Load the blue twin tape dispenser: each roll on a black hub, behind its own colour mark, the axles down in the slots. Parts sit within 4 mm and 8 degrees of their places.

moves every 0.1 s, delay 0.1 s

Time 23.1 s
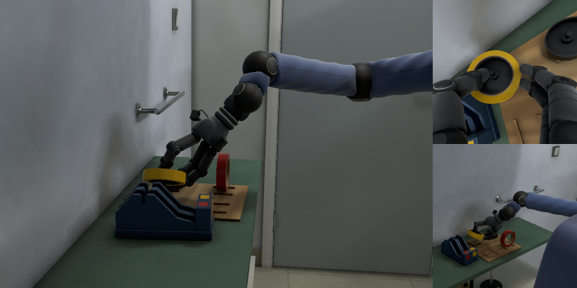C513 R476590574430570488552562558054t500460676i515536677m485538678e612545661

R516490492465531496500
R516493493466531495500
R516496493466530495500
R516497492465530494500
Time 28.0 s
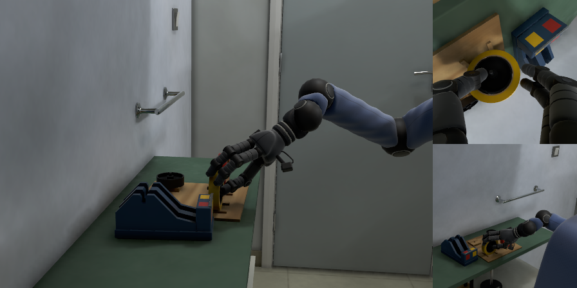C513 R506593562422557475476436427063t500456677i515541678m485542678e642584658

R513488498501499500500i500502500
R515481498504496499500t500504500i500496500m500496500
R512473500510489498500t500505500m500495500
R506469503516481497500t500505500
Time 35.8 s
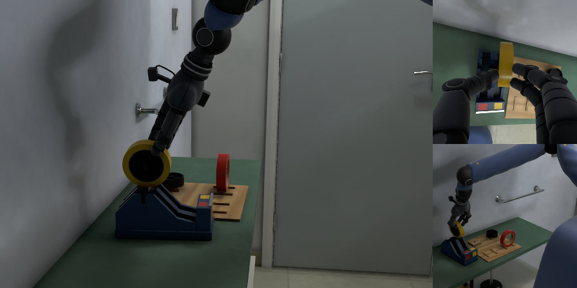C513 R471565535459588522504477597020t500479676i515522677m485521677e572444588

R500499495499500500500
R500499499497500500500
R501499503494500501500
R501499506493500501500
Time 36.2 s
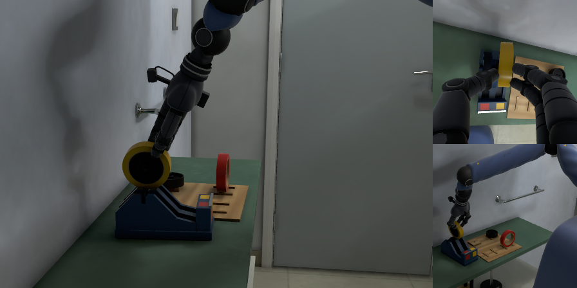C513 R471565534459589519505482598020t500479676i515521677m485521677e572445592

R501499506493500500500
R501500505493500500500
R501501504494500501500
R501501504494500501500
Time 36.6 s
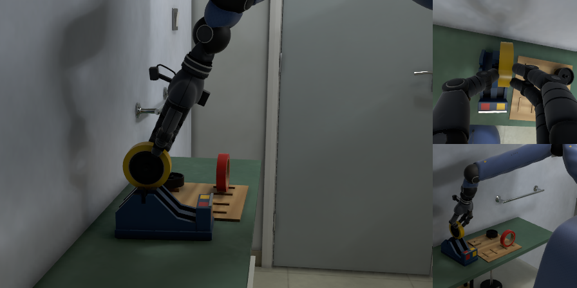C513 R471566537458590509505492600020t500479676i515521677m485521677e575448602

R501501503496500500500
R501500501498500500500
hold
hold
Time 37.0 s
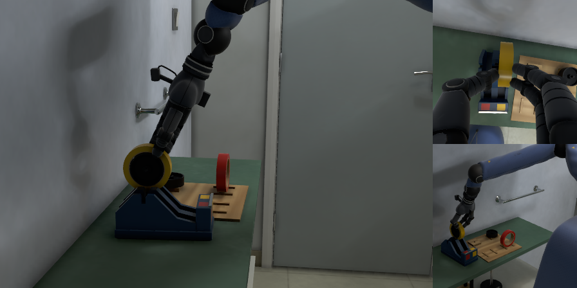C513 R471567538458591507505495600020t500479676i515521677m485521677e576449605

hold
R501502500499500500500
R501507501
R501514502499500500500
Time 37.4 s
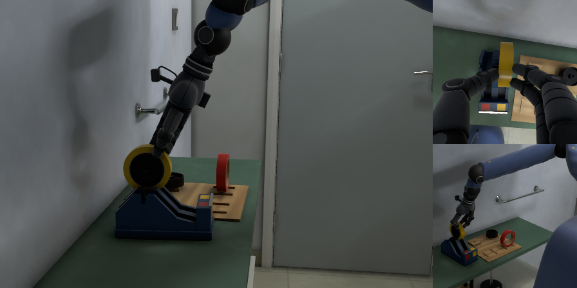C513 R471568538458591506505496600020t500479676i515521677m485521677e576450606

R501518501
R501519499
R501516498
R501514498500500501500
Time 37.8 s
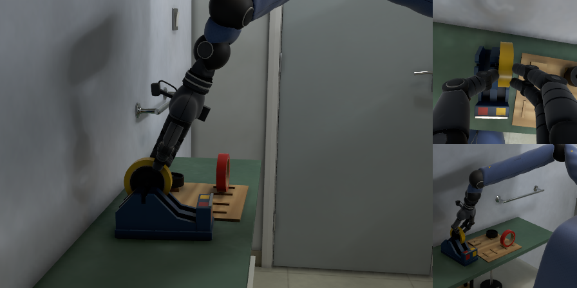C513 R471577539458591505505496600020t500479676i515522677m485521677e574455607

R502511499
R501508499
R501505499
hold
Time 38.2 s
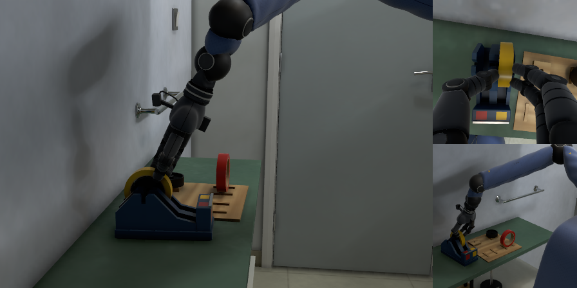C513 R471581539458591505505497600019t500479676i515522677m485521677e573458608

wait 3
Rt500510497i500493498m500493498
R501498499t500503499i500497499m500497499
R501497499t500499500i500501500m500501500
R502494499t500498500i500502500m500502500
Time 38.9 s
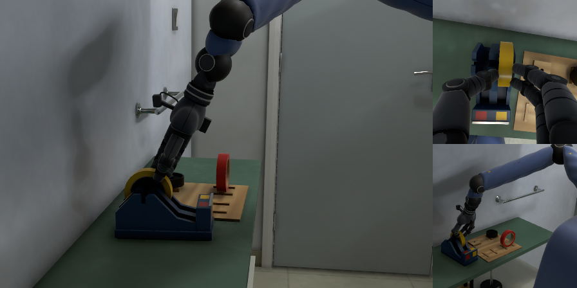C513 R471580539458591505505497600022t500477676i515523678m485522678e573458608

R504491499
R506488498t500501500m500500499
R509480498t500495500i500505500m500505500e507488502
R512473498t500486500i500514500m500514500e510483502
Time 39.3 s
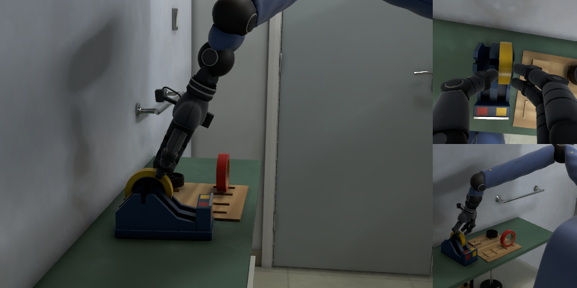C513 R473576539458590505505497600025t500476676i515524677m485523677e575454609

R512474498t500477501i500522501m500522501
R510480498t500473500i500527500m500527500
R505489499t500472500i500528500m500528500
Rt500473500i500528500m500528500
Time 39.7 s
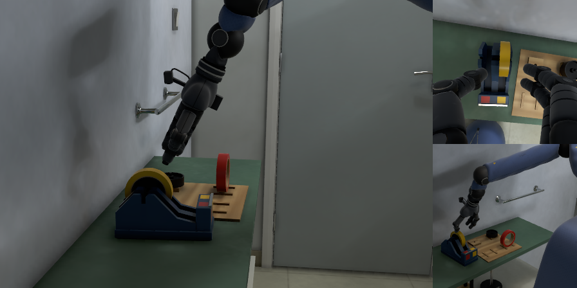C513 R477567538458590505505497600081t500447677i515552678m485551678e579449610

Rt500481500i500519500m500520500
hold
hold
hold
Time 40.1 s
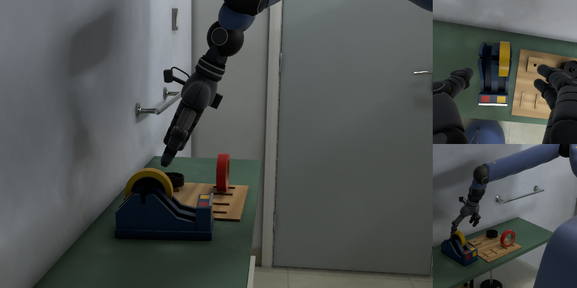C513 R477567538458591505505497600119t500429677i515570678m485570678e579449610

hold
R503499502497505501500
R507499507493511502500
R513500516487521503500
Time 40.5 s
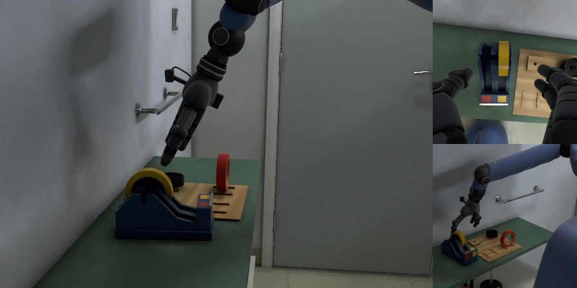C513 R478567540457590504513501599119t500429677i515570678m485570678e580450613

R518500523482530505500
R522501528478536506500e523521548
R523501529476539507500e526522548
R523500529476540506500e528523546
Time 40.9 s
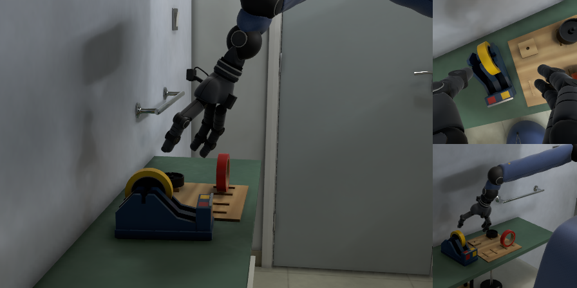C513 R487568552451587500557532575119t500428677i515570678m485570678e590457633

R523503529476539505500e528525543
R523503529474538505500e532527544
R523505530472538505500e536530545
R524506531471538505500e539532544
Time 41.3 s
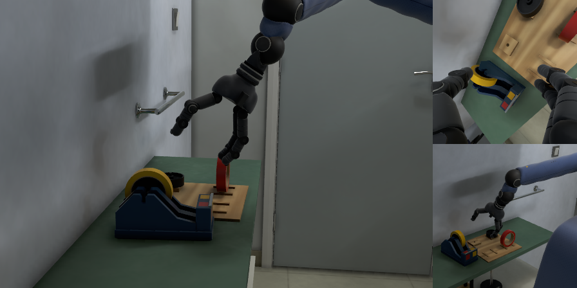C513 R496570565444583498582556516119t500428677i515570678m485570678e603468651

R524506531470538505500e542532542
R524507530470537505500
R524508530470536504500
R524508530468536503500
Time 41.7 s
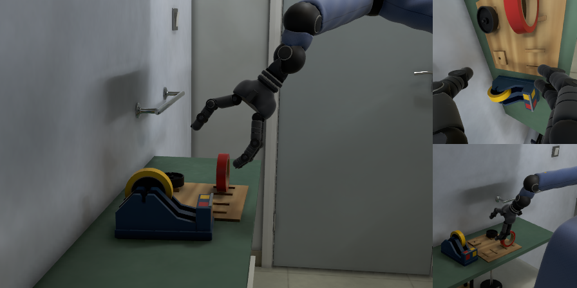C513 R507573580436577495563549439119t500428677i515570678m485570678e621481668

R523509530467535503500e552533532
R523510530467533503500e557531530
R523510530467532503500
R522511529467531503500
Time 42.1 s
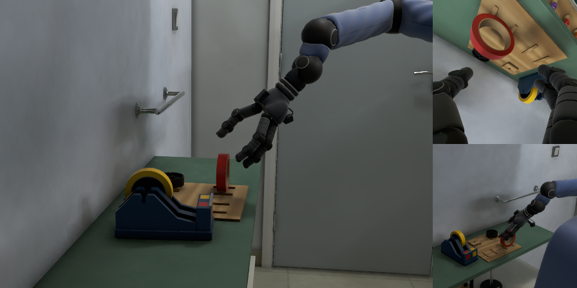C513 R516577592431572493526515405119t500428677i515570678m485570678e643494680

R520511527468529503500
R513513522474524503500
R505515515482517502500e525518507
R499513506490509501500e511511503
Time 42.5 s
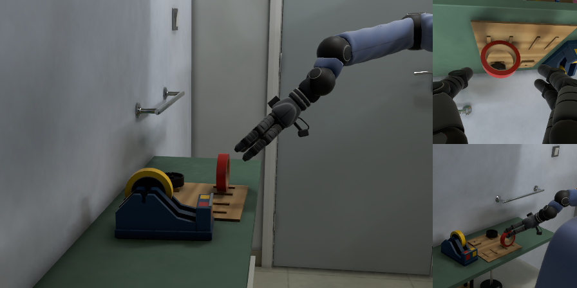C513 R521583601426567492490478403119t500428677i515570678m485570678e659505685

R496509501496503501500e503506502
Re501504500
R500500499
hold
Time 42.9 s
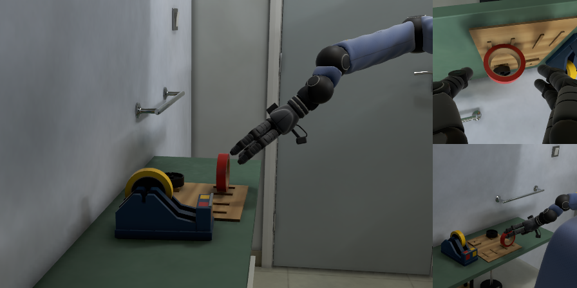C513 R520586602425566492487474404119t500428677i515570678m485570678e660506686

hold
R496502498
R492507497t500502500
R486513496i500498500m500498500
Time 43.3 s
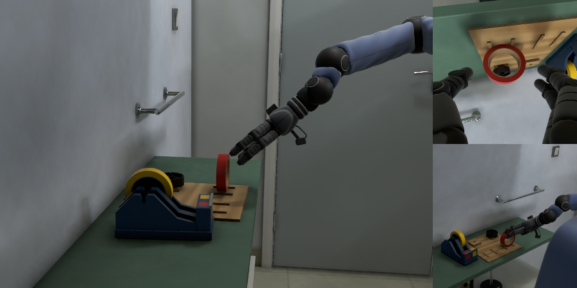C513 R518588602425566492488474404119t500429677i515570678m485570678e658507685

R482516495500501500500t500501500
R481517496
R484515496t500503500i500497500m500496500
R488509497t500511500i500489500m500488500
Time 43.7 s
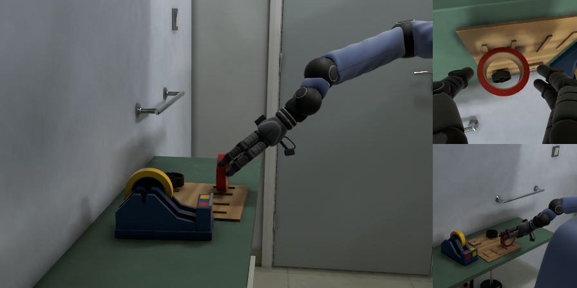C513 R510595601425566492487474404115t500430677i515568678m485568678e650510683

R493505497i500488500m500488500
Rt500509500i500488500m500488500
R500499499t500496500i500501500m500500501
Rt500504501i500497501m500495501
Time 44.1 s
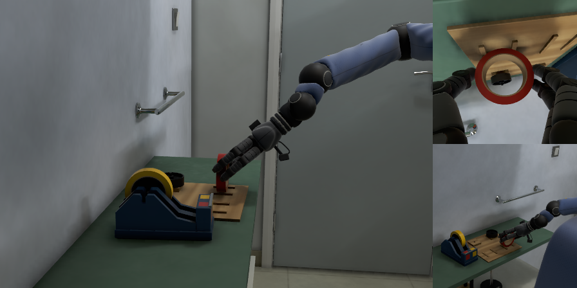C513 R508597600425566492487474404101t500436677i515560678m485559678e648511683

Rt500514500i500491500m500490500
Rt500519500i500486500m500485500
hold
Rt500522499i500482499m500481499
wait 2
R500495499501500500500
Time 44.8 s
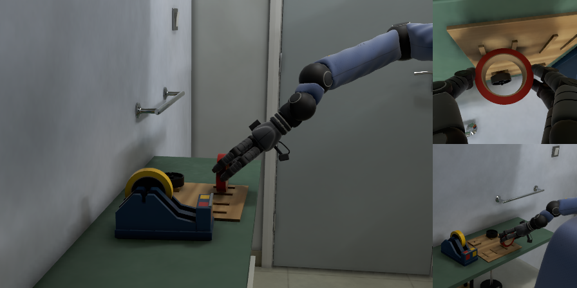C513 R508597600425566492487474404096t500438677i515557678m485557678e648511683

R500490499502499500500
R497485499507494500500
R494483499513489500500e494487498
R490483500522482500500e488482496
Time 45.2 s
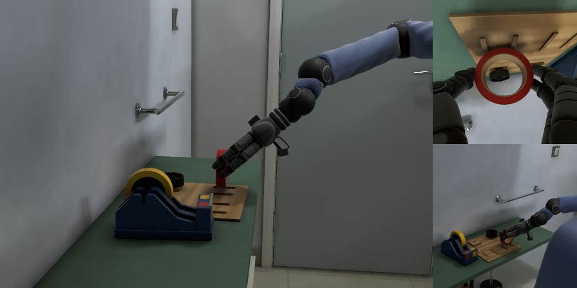C513 R506591600426567493498488401096t500438677i515557678m485557678e646508682

R486484500529476500500e485480494
R484486500533473500500e483482493
R483488501535472501500e481482492
R483490501536471501500
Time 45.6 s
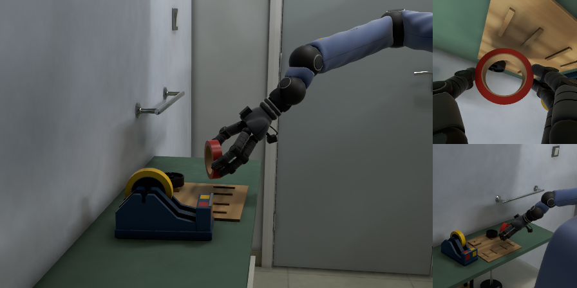C513 R499587601427568496538535414096t500438677i515557678m485557678e639499679

R483492501536470500500
R484495500536470499500
R483498500535470498500e478482488
R483499501534470498500e480481488
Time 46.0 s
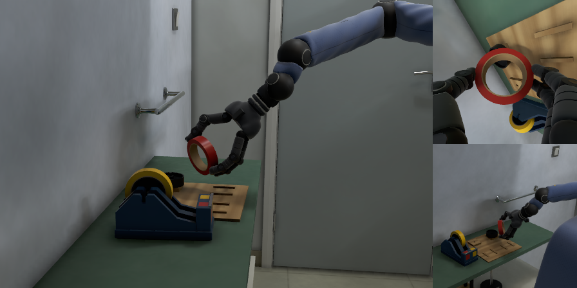C513 R493586602429570499564565459096t500438677i515557678m485557678e630492674

R484500501534471498500e481483488
R485501500534471498500e480485487
R484501501534470498500e480483486
R483501500534469497500e480482485
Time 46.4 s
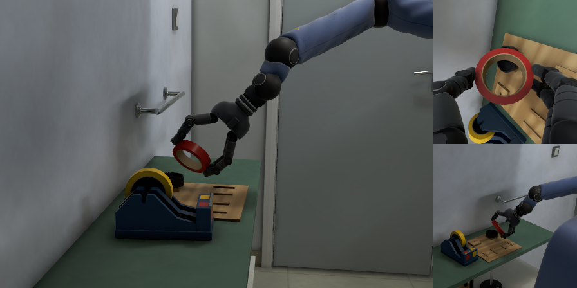C513 R485587603430571503570567525096t500438677i515557678m485557678e621484668

R483501501534468497500e479482483
R483502500534468496500
R483501501534469496500
R484501500532470496500e482499488
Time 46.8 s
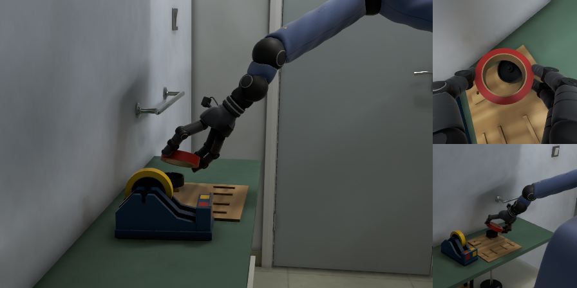C513 R478589604432573506546537581096t500438677i515557678m485557678e612475660

R486502500530472496500e486511494
R490507501524478497500e488518497
R492509500517485498500e490511496
R496507499509492499500e493507497
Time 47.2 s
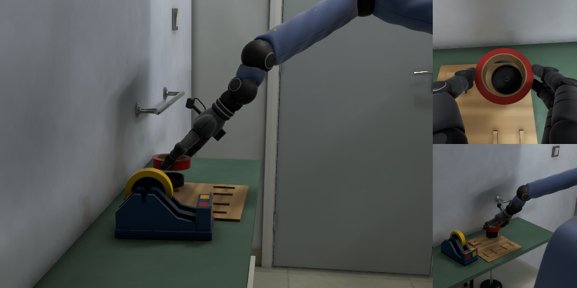C513 R472592605432573509515501599096t500438677i515557678m485557678e607479658

R499504498e497504499
Re499506501
hold
hold
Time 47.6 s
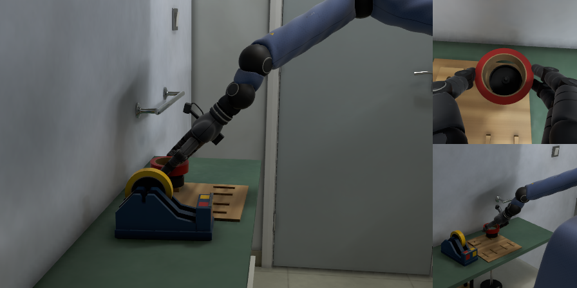C513 R472593604432573509514500599096t500438677i515557678m485557678e606479658

hold
R501499499
R501501499
R501503500499500499500
R501503501
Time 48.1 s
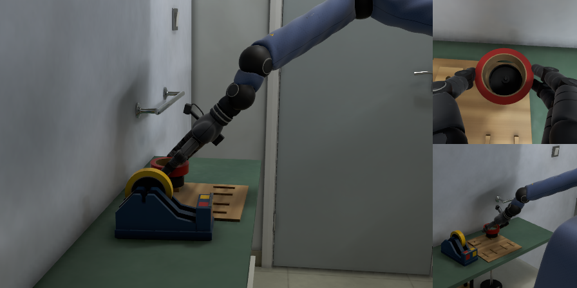C513 R472595605433574509514501599096t500438677i515557678m485557678e606480658

R501503501499500499500
R501503501499500499500
R501503501499500499500
R501503500
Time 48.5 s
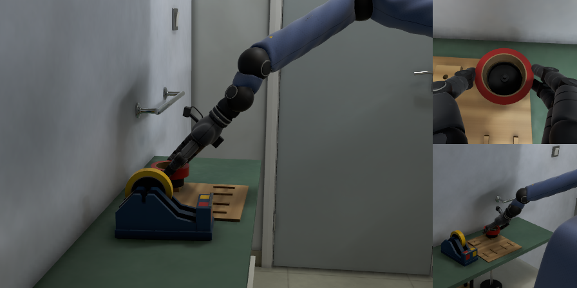C513 R472597606434575508514502599096t500438677i515557678m485557678e606481658

R501504499
R501504498
R501504498
R501504499
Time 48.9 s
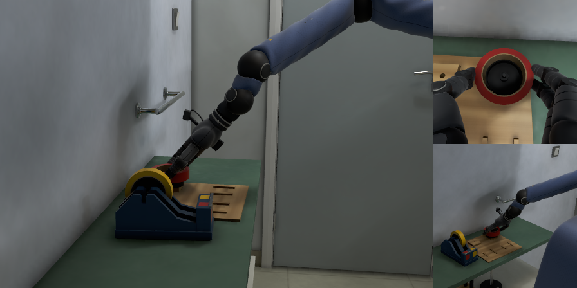C513 R472599605434575508514502599096t500438677i515557678m485557678e606483658

R501505499
R501504499
R501504499
R501504499
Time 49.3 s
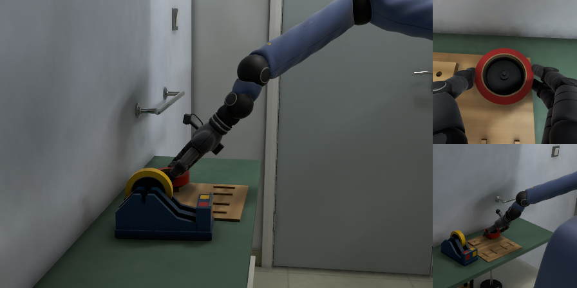C513 R473602606434575507514502599096t500438677i515557678m485557678e605484658

R500504499
R500503499
hold
hold
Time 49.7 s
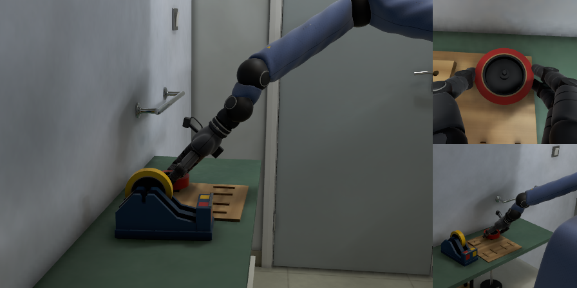C513 R472604605434575507514502599096t500438677i515557678m485557678e605486658

hold
R501500499t500515499i500488499m500487499
Rt500504500i500497500m500496500
Rt500499500i500501500m500501500
Rt500498500i500502500m500503500
Rt500497500i500503500m500504500
Rt500496500i500505500m500505500
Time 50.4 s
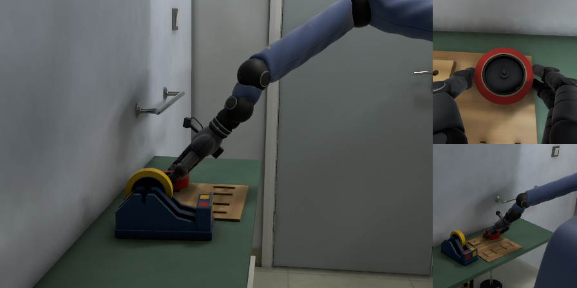C513 R473604606434575507514502599101t500435677i515559678m485559678e605486658

Rt500496500i500506500m500506500
Rt500498500m500506500
Rm500503500
Rt500501500
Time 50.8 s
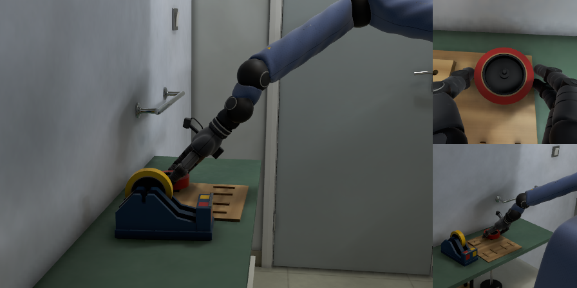C513 R473604606434575507514502599110t500432677i515565678m485566678e605486658

R501497499499500500500
R501495499496500502500
R501493499492500504500
R501492500491500504500
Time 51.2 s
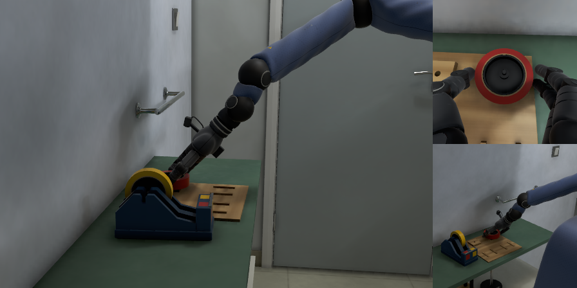C513 R473602606432573502514510598110t500433677i515565678m485566678e608487661

R501492502491500502500t500503500i500497500m500497500e515505511
R500493502493499501500i500498500m500499500e511504508
R501494502496499501500t500507500i500495500m500496500
R501497502498500501500t500504500m500496500
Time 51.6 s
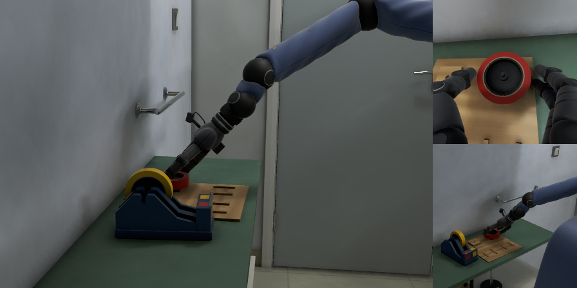C513 R473600607431572496513518597105t500436677i515563678m485564678e613489665

R501498502498500501500i500495500
R501499502t500501500i500496500m500496500
R501498503499500500500t500502500i500495500m500496500
R501498502499500500500i500496500m500496500
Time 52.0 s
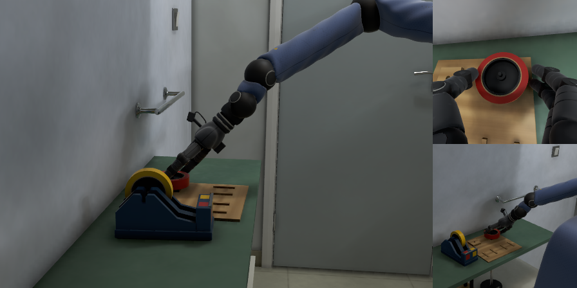C513 R473600608430572494513521597097t500439677i515558678m485559678e615490666

R501498502499500500500t500503500i500495500m500496500
R501499502499500500500t500503500i500496500m500496500
R501498502499500500500t500508500i500495500m500496500
R501498502498500501500t500503500i500496500m500495500
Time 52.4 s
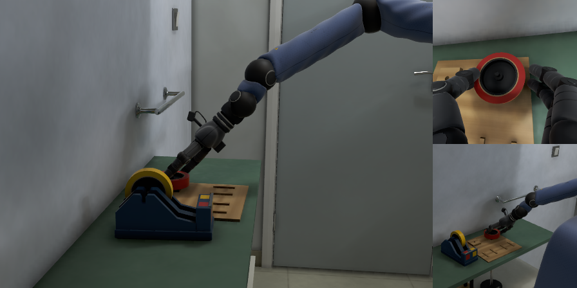C513 R473600609430572493513522597088t500443677i515553678m485555678e616490667

R501498502t500507500i500495500m500495500
R501499503i500496500m500495500
R501499502i500495500m500495500
R501500501t500505500i500496500m500495500
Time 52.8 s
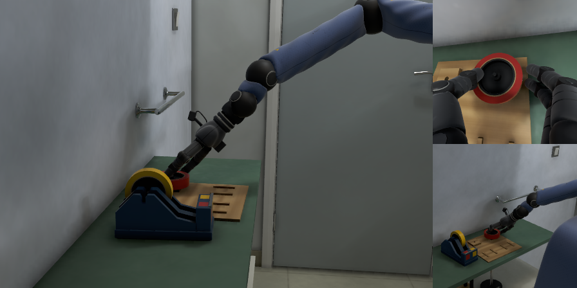C513 R473601611430571492513524596075t500450677i515547678m485549678e618491668

R501501501501500500500t500505500i500495500m500495500
R501502500503500499500t500505500m500495500
R501503499505500499500t500503500m500498500
R500502498506500499500t500506499i500494499m500494499
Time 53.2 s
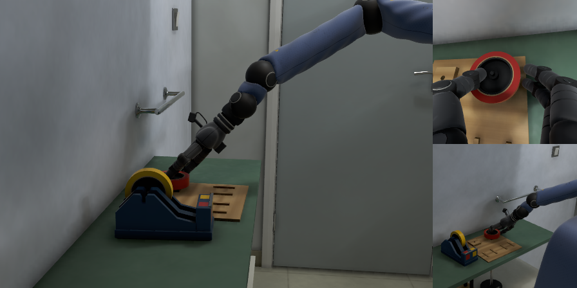C513 R473602611430572495513520597066t500455677i515543678m485544678e616491667

R500501498505500499500t500505500i500495500m500495500
R500500498503500500500t500505500i500495500m500495500
Rt500505500i500496500m500495500
Rt500505500i500495500m500495500
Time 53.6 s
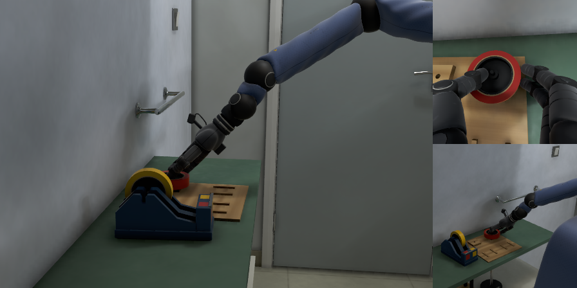C513 R473602611431572498513516598058t500458677i515538678m485540678e615490666

Rm500500499
Rt500501500i500499500m500499500
Rt500506499i500497499m500496499
Rt500510498i500494499m500491499
Rt500513497i500492498m500490498
hold
Rt500513497i500492498m500490498
Rt500513498
